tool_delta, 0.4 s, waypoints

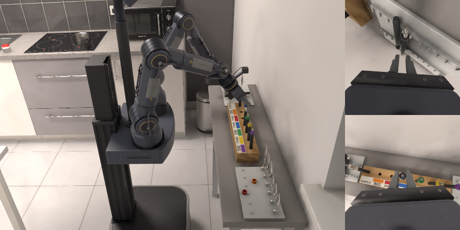R 297 743 1296, 60 79 13, 21 0 -98, 18. L 326 859 1687, 72 56 -41, 4 56 83, 17. Base. Camera 916, -3 52 85, 100 5 0

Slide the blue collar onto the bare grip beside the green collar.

R496499507500499500496 L510500509500501499500 B500500500
